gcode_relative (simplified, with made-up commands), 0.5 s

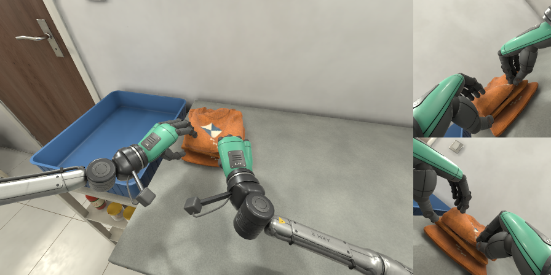R 532 -27 863, 71 9 -70, 70 9 71, 0, tips 13 40 124, 18 51 126, 3 48 126, -13 47 122, -27 49 109. L 545 71 872, 55 -45 -70, -53 46 -71, 47, tips 15 -16 124, 21 -78 126, 4 -78 125, -13 -78 121, -27 -80 109. Base. Head 2 32. Camera 191 3 1237, 72 3 -69, 3 -100 -1

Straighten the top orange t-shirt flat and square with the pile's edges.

T2 G91 G1 X5.4 Y-2.6 Z-13.7 A0.0 B0.1 C1.0 S37.4
T2 M100 (thumb) -0.1 -7.9 0.0
T2 M100 (index) -0.1 5.9 -0.4
T2 M100 (middle) -0.1 3.5 -0.5
T2 M100 (ring) 0.0 8.3 0.0
T2 M100 (little) 0.0 8.4 0.0
